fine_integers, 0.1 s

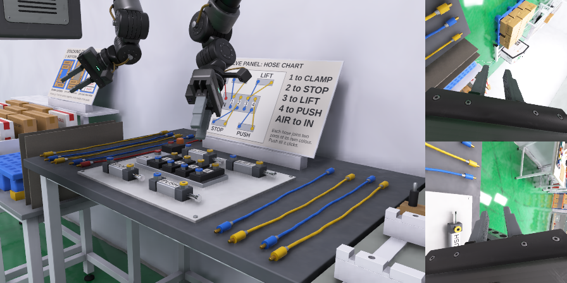R 289 -346 178, -63 -37 -68, -62 -29 73, 29. L 290 210 232, -58 64 -51, -54 16 82, 29. Camera -284 -935 345, 70 67 -23, 69 -72 1
28920,-34609,17791,20140,-12421,-4857,2925,29016,20987,23220,12609,-22213,-14232,2868

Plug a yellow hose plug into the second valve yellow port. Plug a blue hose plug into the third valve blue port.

28459,-36372,14673,16166,-16746,-3806,2924,28524,20990,19115,18043,-18660,-14713,2868
